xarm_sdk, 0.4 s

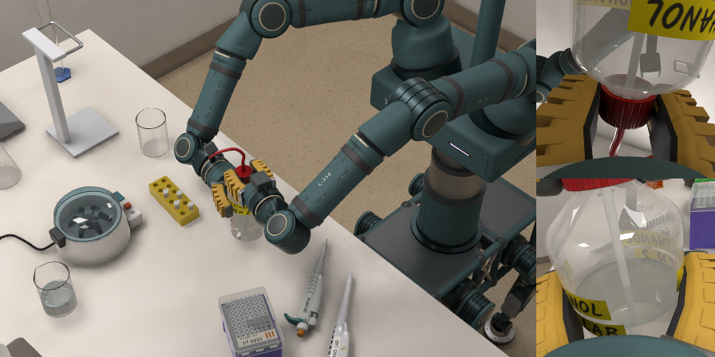R 659 -90 997, 8 100 0, 100 -8 0, 66. L 659 -92 1077, -26 -96 -8, 96 -26 -1, 33. Camera 1452 915 2375, -45 -53 -72, -75 66 -2
right.set_servo_cartesian([658.7, -90.4, 996.8, 125.1, -89.9, 140.5])
right.set_gripper_position(648)
left.set_servo_cartesian([659.0, -91.8, 1077.3, -174.1, 85.3, 80.7])
left.set_gripper_position(324)

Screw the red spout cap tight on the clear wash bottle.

right.set_servo_cartesian([658.6, -89.2, 996.9, 116.9, -89.7, 149.0])
right.set_gripper_position(614)
left.set_servo_cartesian([658.4, -92.9, 1075.3, -179.2, 84.9, 73.9])
left.set_gripper_position(549)
